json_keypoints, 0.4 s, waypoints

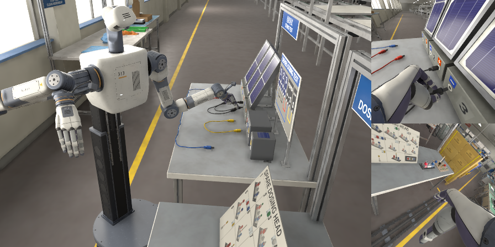R 362 -422 326, 0 0 -100, 91 -42 0, 96, tips 15 -12 123, 21 106 124, 4 106 125, -13 107 122, -28 104 102. L 260 768 53, 51 35 -79, 56 -83 0, 6, tips 16 -27 124, 17 -52 125, 7 -45 63, -10 -43 56, -22 -42 51. Base. Camera 1236 -849 863, -59 67 -45, 75 66 0
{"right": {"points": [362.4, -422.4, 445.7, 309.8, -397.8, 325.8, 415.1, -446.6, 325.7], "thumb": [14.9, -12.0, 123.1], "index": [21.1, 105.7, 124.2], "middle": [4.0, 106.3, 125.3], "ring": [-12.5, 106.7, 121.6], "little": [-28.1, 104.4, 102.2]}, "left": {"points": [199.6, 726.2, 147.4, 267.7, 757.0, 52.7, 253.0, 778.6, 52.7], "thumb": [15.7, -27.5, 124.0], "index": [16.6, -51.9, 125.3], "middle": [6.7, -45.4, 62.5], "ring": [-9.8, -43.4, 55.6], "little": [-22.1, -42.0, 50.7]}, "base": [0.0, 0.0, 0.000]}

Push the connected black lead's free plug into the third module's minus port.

{"right": {"points": [363.3, -422.3, 445.3, 310.6, -397.7, 325.3, 415.9, -446.5, 325.2]}, "left": {"points": [211.5, 728.7, 141.7, 275.3, 766.7, 46.9, 262.9, 782.4, 46.9], "thumb": [20.3, -58.2, 112.1], "index": [22.5, -24.0, 109.3], "middle": [6.7, -45.5, 62.4], "ring": [-9.9, -43.6, 55.5], "little": [-21.6, -41.5, 51.2]}, "base": [0.0, -0.1, 0.000]}
